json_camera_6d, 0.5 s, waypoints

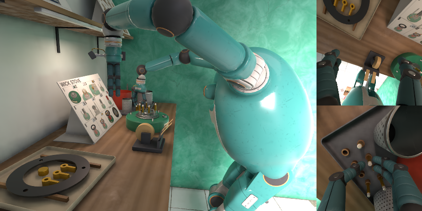R -135 -6 1378, -12 96 26, -86 -23 46, 17, tips 0 -17 145, 12 16 147, -12 17 146. L -163 -62 736, -4 97 25, -24 -25 94, 126, tips 0 75 145, 12 -74 147, -12 -74 147. Base. Camera 386, 4 -97 -24
{"right": {"position": [-0.135, -0.006, 1.378], "rotation": [-0.497, 0.167, -0.851, -0.859, -0.230, 0.457], "gripper": 0.017, "thumb": [0.000, -0.017, 0.145], "index": [0.012, 0.016, 0.147], "middle": [-0.012, 0.017, 0.146]}, "left": {"position": [-0.163, -0.062, 0.736], "rotation": [-0.970, 0.019, -0.244, -0.241, -0.250, 0.938], "gripper": 0.126, "thumb": [0.000, 0.075, 0.145], "index": [0.012, -0.074, 0.147], "middle": [-0.012, -0.074, 0.147]}, "base": [0.000, 0.000, 0.000]}

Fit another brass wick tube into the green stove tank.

{"right": {"position": [-0.135, -0.003, 1.378], "rotation": [-0.496, 0.167, -0.852, -0.859, -0.232, 0.456], "gripper": 0.006, "thumb": [0.000, -0.012, 0.145], "index": [0.012, 0.010, 0.146], "middle": [-0.012, 0.013, 0.146]}, "left": {"position": [-0.163, -0.062, 0.736], "rotation": [-0.970, 0.019, -0.244, -0.241, -0.250, 0.938], "gripper": 0.126, "thumb": [0.000, 0.075, 0.145], "index": [0.012, -0.074, 0.147], "middle": [-0.012, -0.074, 0.147]}, "base": [0.000, 0.000, 0.000]}
